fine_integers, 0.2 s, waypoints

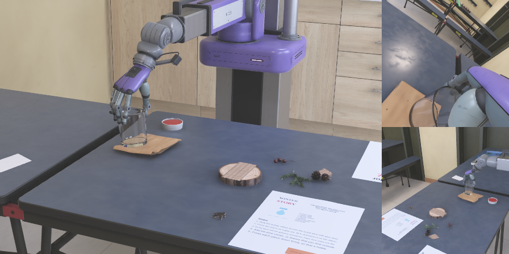R 779 -36 95, 0 1 -100, 97 -25 0, 72, tips 16 7 122, 21 95 121, 4 93 123, -13 90 119, -28 90 104. Camera 2225 752 651, -86 -37 -34, -40 92 0
77916,-3615,9464,-24837,-19198,-92,7238,1555,665,12216,2139,9535,12150,353,9271,12288,-1280,9004,11931,-2809,8973,10405

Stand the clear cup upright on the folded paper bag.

77894,-3594,8226,-24853,-19204,-60,5793,1445,1937,12118,2127,9450,12145,404,8394,12255,-1226,8742,11942,-2808,8976,10428
